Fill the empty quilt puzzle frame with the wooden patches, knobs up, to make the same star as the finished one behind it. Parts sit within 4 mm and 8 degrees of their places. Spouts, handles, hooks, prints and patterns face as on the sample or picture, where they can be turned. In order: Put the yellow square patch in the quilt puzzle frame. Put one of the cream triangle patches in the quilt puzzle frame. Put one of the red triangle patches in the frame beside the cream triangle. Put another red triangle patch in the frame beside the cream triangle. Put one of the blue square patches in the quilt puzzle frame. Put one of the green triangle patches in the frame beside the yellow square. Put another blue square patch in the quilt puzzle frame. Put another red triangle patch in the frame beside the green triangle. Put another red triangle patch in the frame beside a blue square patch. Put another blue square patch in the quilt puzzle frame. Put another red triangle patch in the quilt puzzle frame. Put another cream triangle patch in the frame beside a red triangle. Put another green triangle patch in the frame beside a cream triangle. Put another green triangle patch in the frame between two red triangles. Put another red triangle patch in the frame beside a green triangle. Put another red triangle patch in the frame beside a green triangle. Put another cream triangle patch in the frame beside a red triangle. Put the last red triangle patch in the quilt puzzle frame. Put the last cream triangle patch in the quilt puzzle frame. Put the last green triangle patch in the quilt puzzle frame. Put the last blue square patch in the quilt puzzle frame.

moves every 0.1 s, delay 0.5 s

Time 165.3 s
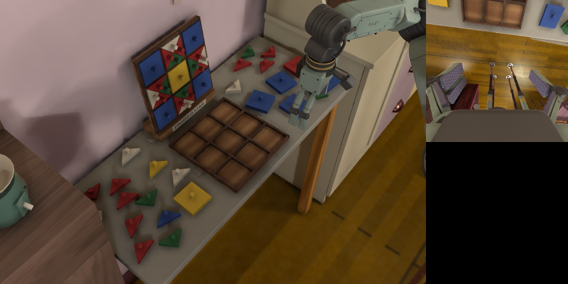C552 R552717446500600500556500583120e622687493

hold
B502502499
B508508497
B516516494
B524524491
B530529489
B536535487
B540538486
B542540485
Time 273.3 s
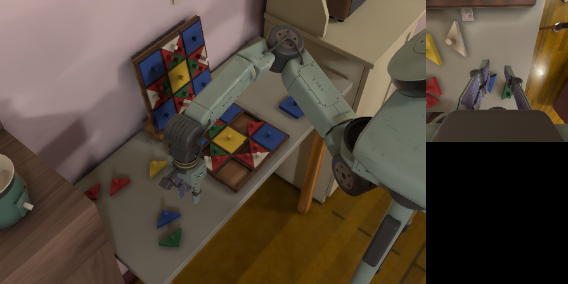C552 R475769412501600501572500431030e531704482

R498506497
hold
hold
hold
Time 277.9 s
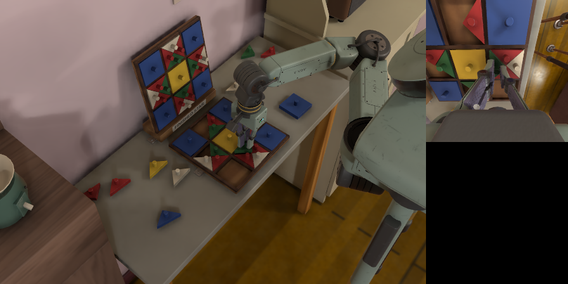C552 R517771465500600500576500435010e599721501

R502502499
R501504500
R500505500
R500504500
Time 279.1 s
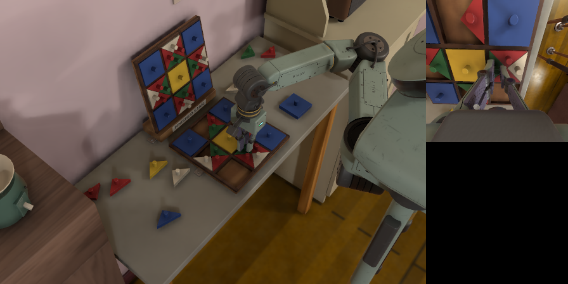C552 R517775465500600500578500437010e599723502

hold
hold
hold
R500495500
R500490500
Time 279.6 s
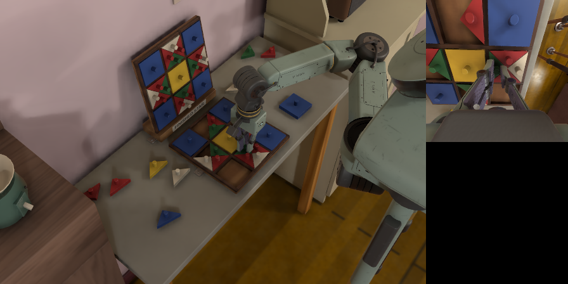C552 R517775465500600500578500437018e599723502

R498485499
R494484498500500500512
R482489494500501500500
R468495490
R452500484500502500500
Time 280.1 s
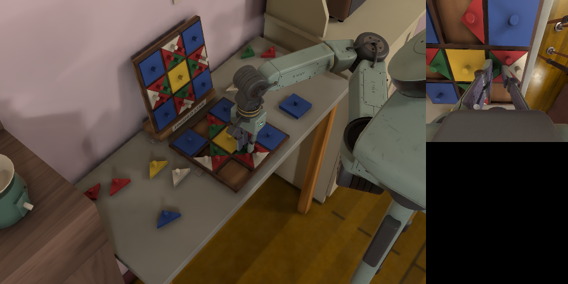C552 R517773465500600500578500437018e599722502

R441500481500503500500
R433500478500503500500
R432500477500503501500
R432500477500503501500e431499482
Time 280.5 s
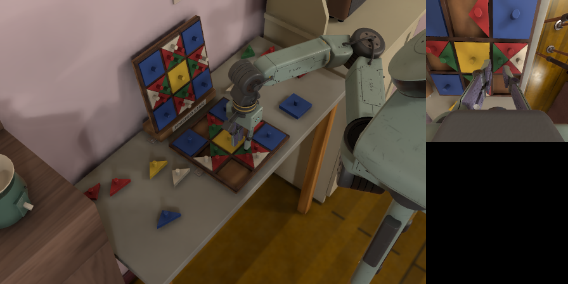C552 R510769463500600500577500437030e590718502

R431500477500503501500e433500477
R430500477500502501500e435501472
R431500478500502502500e440502468
R430500477500503501500
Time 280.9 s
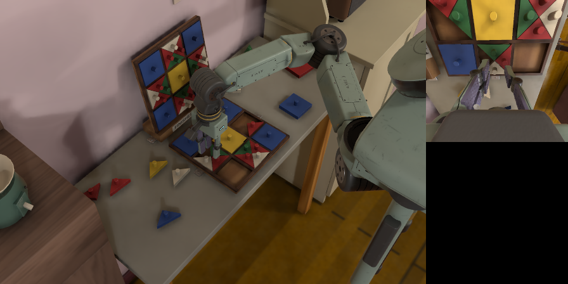C552 R484769454501600500575499434030e562715500

R432500478501503501500
R430500477501503502500
R432500478500503502500
R437501480500503501500
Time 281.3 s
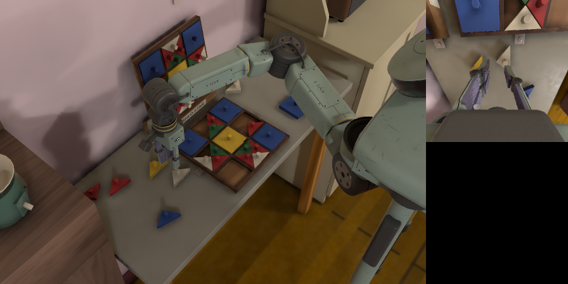C552 R456768445501600500572499431030e534715488

R442501482
R457502486501501502500
R474504492501501502500
R487506498
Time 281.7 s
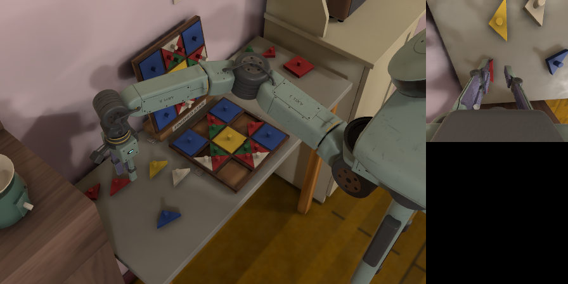C552 R428768435501600500569499428030e512716468

R494507500
hold
R500502501
hold
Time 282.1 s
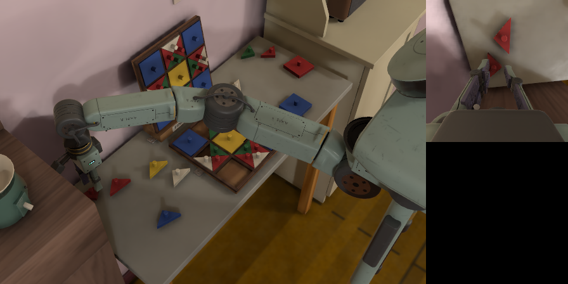C552 R411769429501600500568499426030e499718445

hold
R500507499
R500514499
R500516499
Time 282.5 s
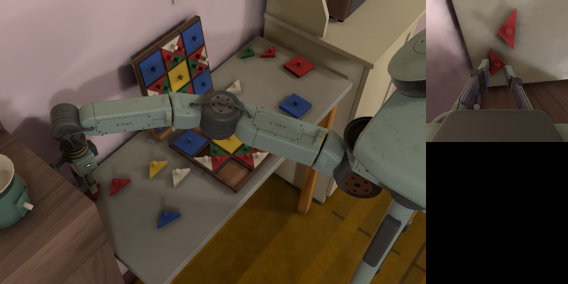C552 R409771429500600500568500426030e498719444

R499512500500500500470
R499506500
R500502500
hold
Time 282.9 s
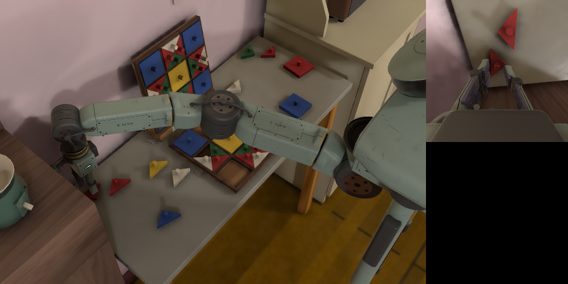C552 R409774429500600500568500426030e498721444

hold
hold
hold
hold
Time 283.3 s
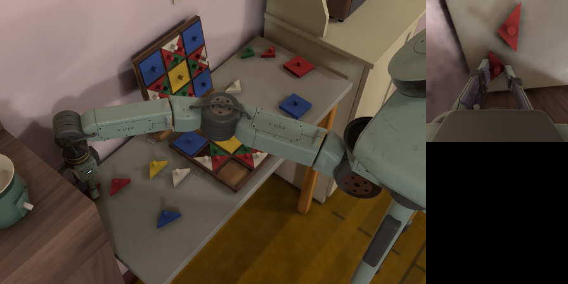C552 R409777429500600500568500426030e498722445

hold
hold
hold
hold
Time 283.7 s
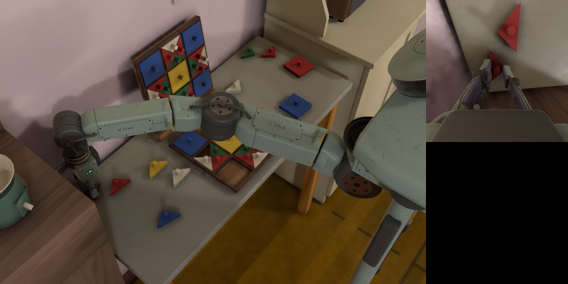C552 R409777429500600500568500426015e498722445

hold
R500496500
R501490500
R504479502
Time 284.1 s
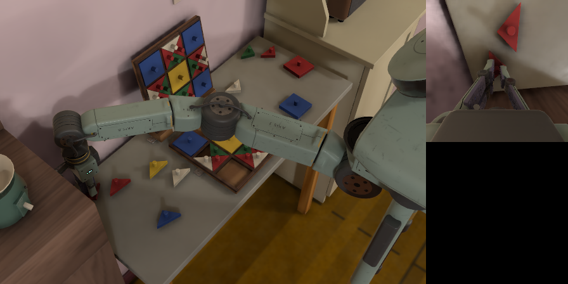C552 R409777429500600500568500426011e498722445

R510472505
R525474511500499500500
R541483517499498500500
R554492524499497499500
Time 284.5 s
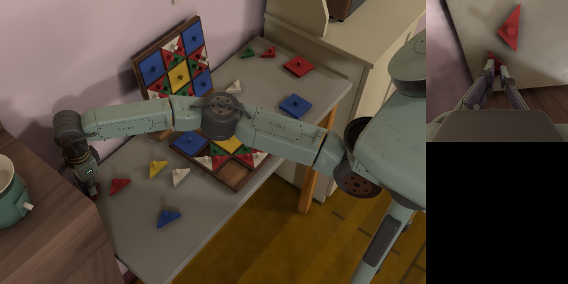C552 R409775429500600500568500426010e498721445

R560498527499497499500
R564500527500497499500
R566501528500497498500
R566500528499497498500
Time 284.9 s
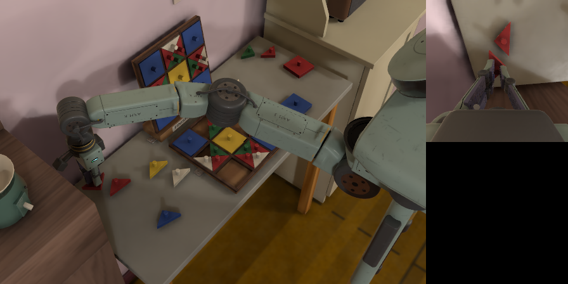C552 R419766433499600501569501427010e505715458

R564501528499497498500
R564501527499497499500e558504533
R564501527500496499500
R559500525500497499500
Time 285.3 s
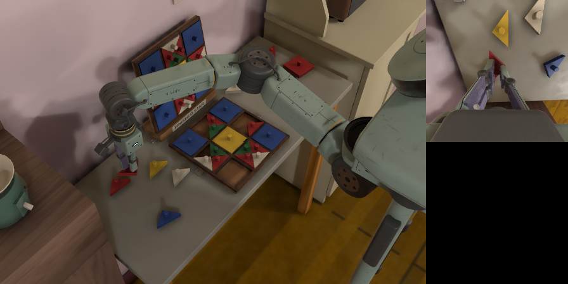C552 R444765444499600501572502430010e526713482

R553501523500497498500
R537507516
R522513510
R510515505
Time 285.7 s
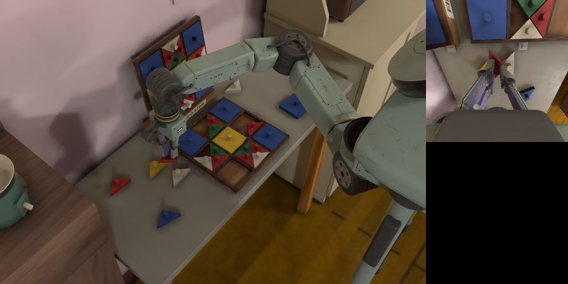C552 R470765455499600500575501434010e551714496

R503512502500499500500
hold
R500502500
hold
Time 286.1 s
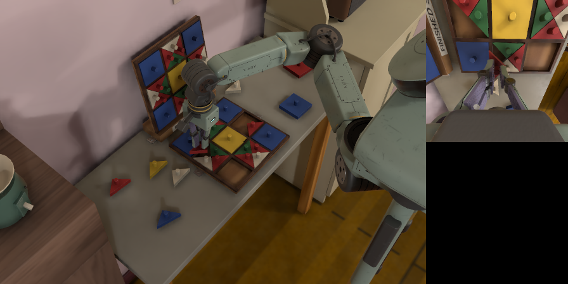C552 R487768462500600500577500436010e568716501

hold
hold
R499501501500502500500
R498502502500503500500
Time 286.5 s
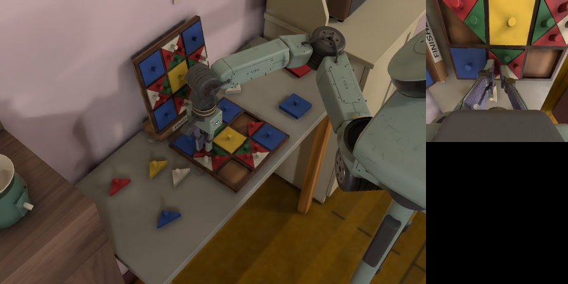C552 R488771463500600500577500437010e569717501

R498503502
R500504500
R501503499
R502502498
R502502499
R501503500
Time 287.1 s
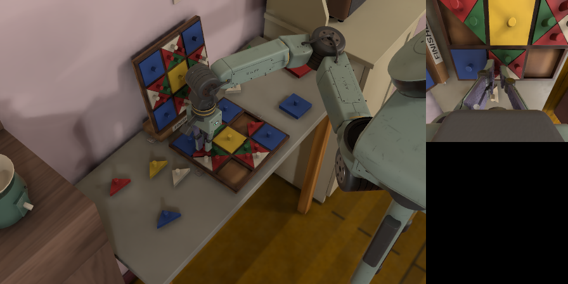C552 R487771463500600500576500435010e569717501

R500504500
R500505500
R500505500
R500504500
